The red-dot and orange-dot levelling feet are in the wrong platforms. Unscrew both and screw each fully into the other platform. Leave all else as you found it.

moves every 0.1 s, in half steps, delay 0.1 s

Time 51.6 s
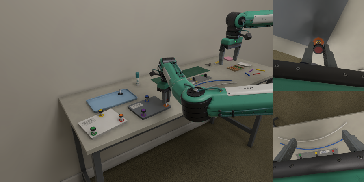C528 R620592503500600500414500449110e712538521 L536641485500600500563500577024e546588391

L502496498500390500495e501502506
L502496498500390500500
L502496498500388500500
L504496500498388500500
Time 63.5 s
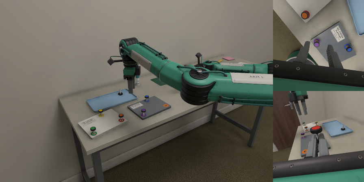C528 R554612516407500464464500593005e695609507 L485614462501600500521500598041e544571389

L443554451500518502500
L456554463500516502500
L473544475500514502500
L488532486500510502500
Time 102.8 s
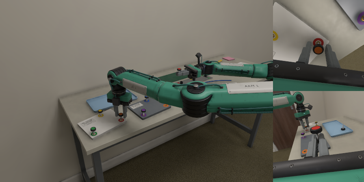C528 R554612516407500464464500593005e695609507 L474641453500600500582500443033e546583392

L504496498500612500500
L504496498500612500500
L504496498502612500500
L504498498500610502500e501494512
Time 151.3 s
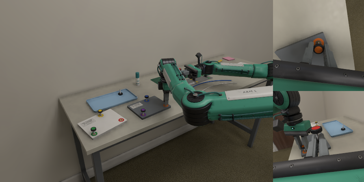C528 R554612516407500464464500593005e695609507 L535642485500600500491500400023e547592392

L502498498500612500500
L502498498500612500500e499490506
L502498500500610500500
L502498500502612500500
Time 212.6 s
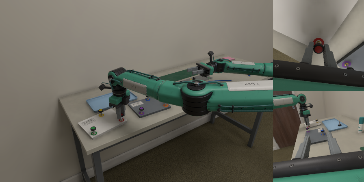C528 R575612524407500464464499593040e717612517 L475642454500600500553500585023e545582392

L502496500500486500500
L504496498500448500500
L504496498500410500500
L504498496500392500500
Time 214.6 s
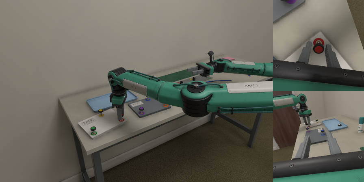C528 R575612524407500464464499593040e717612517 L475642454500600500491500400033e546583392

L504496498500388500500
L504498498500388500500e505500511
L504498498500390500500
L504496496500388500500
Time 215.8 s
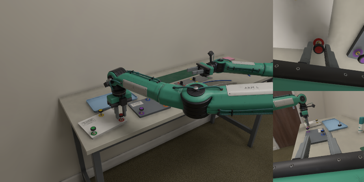C528 R575612524407500464464499593040e717612517 L475642454500600500583500555024e546585393

L504496498500590502495
L504496498500610502500e501492508
L504496498500612500495
L504496498502612500500
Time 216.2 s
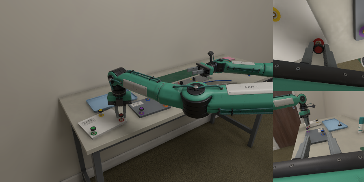C528 R575612524407500464464499593040e717612517 L475642454500600500600500492023e546584392

L504496498502612500504
L504496498500612500500
L504496498500612502500
L504496498502612502500e499494508
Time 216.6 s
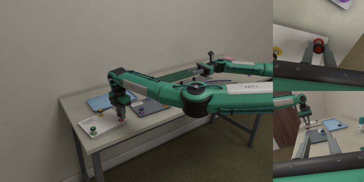C528 R575612524407500464464499593040e717612517 L475642454500600500561499421023e546584393

L504496498502612500500
L504496498502610500500
L504496500502612500500
L504496500502612500500
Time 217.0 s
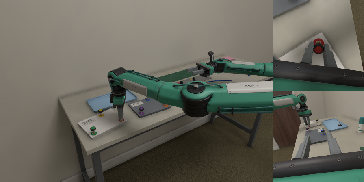C528 R575612524407500464464499593040e717612517 L475642454500600500472500404023e546583393

L504496500502610500500
L504496498502610500500e501494508
L504496498502612500500
L504496498502612500500
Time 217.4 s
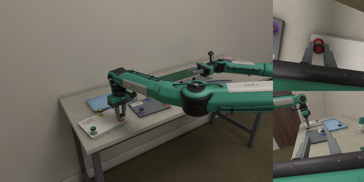C528 R575612524407500464464499593040e717612517 L475642454500600500415500447023e546583392

L504496498502612500500
L504496498502612500500
L504496498500612500500
L504496498500612502500e500494514
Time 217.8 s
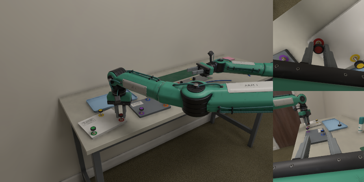C528 R575612524407500464464499593040e717612517 L475642454500600500407501537023e546583393

L504496498502612502500
L504496498502612500500
L504496498502610500500
L504496500502610502500
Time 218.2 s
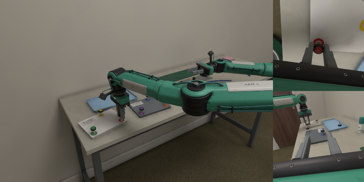C528 R575612524407500464464499593040e717612517 L475642454501600500465500594023e546582392

L504496498502612502500
L504496498502612500500e503496510
L504496498502604500500
L504496498502566500500
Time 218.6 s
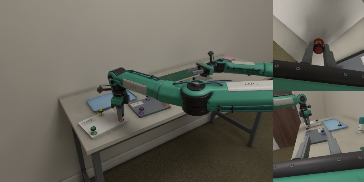C528 R575612524407500464464499593040e717612517 L475642454500600499536500593023e545582392

hold
hold
hold
L504496498502496500510
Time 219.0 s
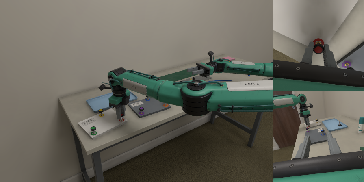C528 R575612524407500464464499593040e717612517 L475642454500600500553500585023e545582392

L504496498502486500500
L504496498500448500500
L504498498500410500500
L504498500500392500500e502498514
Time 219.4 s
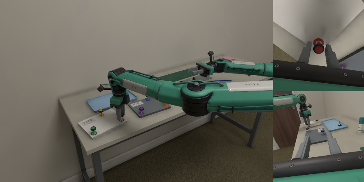C528 R575612524407500464464499593040e717612517 L475642454500600500529500596033e545582392

L502496498500388500500
L502494498500388500500
L504498498500388500500
L504498498498388500500
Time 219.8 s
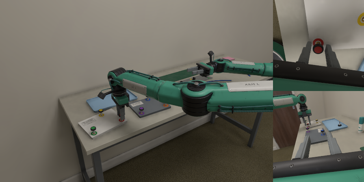C528 R575612524407500464464499593040e717612517 L475642454500600500449500586033e545582392

L506496499500388498500
L506496499500390500500e501496510
L504496498500388500500
L502494500500388500500
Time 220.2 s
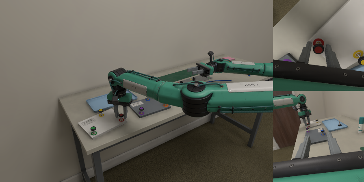C528 R575612524407500464464499593040e717612517 L475642454500600500402500520033e545583391

L504496498500388498500
L504498498500388500500
L504498498498390500500
L504496498500388500500
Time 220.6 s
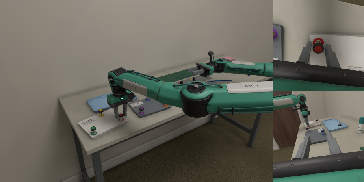C528 R575612524407500464464499593040e717612517 L475642454500600500420500440033e546583392

L504496498500388500500e501494512
L504498496500388498500
L504494498500390500500
L504496500500388500500
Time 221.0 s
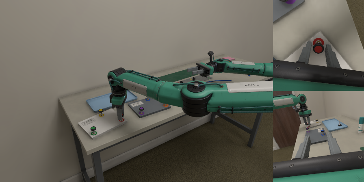C528 R575612524407500464464499593040e717612517 L475642454500600500501500400033e546583392

L504496498500388500500
L504498498500388500500
L504498498500390500500
L504496498500390500500
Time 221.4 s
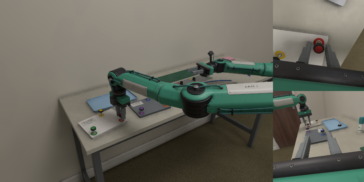C528 R575612524407500464464499593040e717612517 L475642454500600500575500433033e546584392

L504496498500388500500e501496512
L504496498500388500500
L502496498500396500500
L504498498500434500500
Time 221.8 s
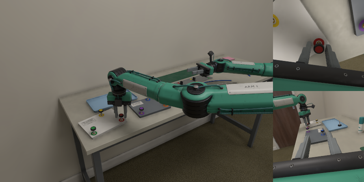C528 R575612524407500464464499593040e717612517 L475642454500600500600500500033e546584392

hold
hold
L504496498500500500497
hold
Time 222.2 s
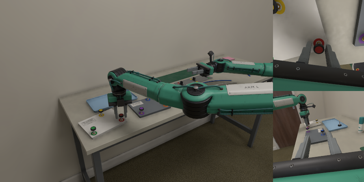C528 R575612524407500464464499593040e717612517 L475642454500600500598500519032e546585392

L504496500500500500497
hold
L504496498500500500497
hold
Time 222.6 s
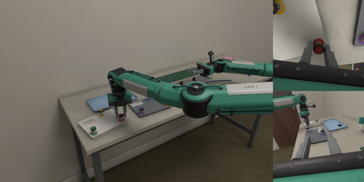C528 R575612524407500464464499593040e717612517 L475642454500600500598500519024e546584393

L504496496500500500497
hold
L504496498500504502500
L504496498502528502496
L504496498502556500509
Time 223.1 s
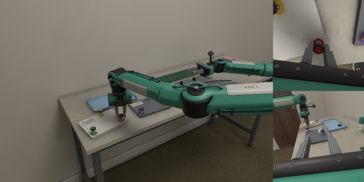C528 R575612524407500464464499593040e717612517 L475642454500600500599500511024e546585392

L504496498500582500500
L504496500500598500500
L504496500500606500500
L504496498502608502500e499492508
